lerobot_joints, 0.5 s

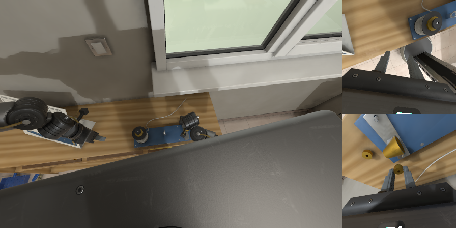R joints 4 19 -53 99 43 -79 38, 405 -203 67, 34 -17 -93, 44 90 0, 23. L joints 82 54 -118 125 -51 -21 -66, 370 290 230, 5 -19 -98, -62 -78 12, 46. Torso joints 914. Base. Camera 111 -14 849, 43 -11 -90, -24 -97 0
{"right_j1.pos": 4.0, "right_j2.pos": 19.4, "right_j3.pos": -53.1, "right_j4.pos": 99.3, "right_j5.pos": 43.0, "right_j6.pos": -79.4, "right_j7.pos": 38.2, "right_grip.pos": 21, "left_j1.pos": 82.1, "left_j2.pos": 54.4, "left_j3.pos": -117.8, "left_j4.pos": 125.3, "left_j5.pos": -51.2, "left_j6.pos": -20.6, "left_j7.pos": -65.9, "left_grip.pos": 42, "t1.pos": 913.9, "forward.pos": 0.0, "left.pos": 0.0, "turn_left.pos": 0.0}

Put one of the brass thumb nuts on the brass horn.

{"right_j1.pos": 8.1, "right_j2.pos": 19.1, "right_j3.pos": -60.0, "right_j4.pos": 98.2, "right_j5.pos": 47.0, "right_j6.pos": -82.1, "right_j7.pos": 40.3, "right_grip.pos": 0, "left_j1.pos": 82.1, "left_j2.pos": 54.4, "left_j3.pos": -117.8, "left_j4.pos": 125.2, "left_j5.pos": -51.2, "left_j6.pos": -20.5, "left_j7.pos": -65.9, "left_grip.pos": 42, "t1.pos": 914.0, "forward.pos": 0.0, "left.pos": 0.0, "turn_left.pos": 0.0}
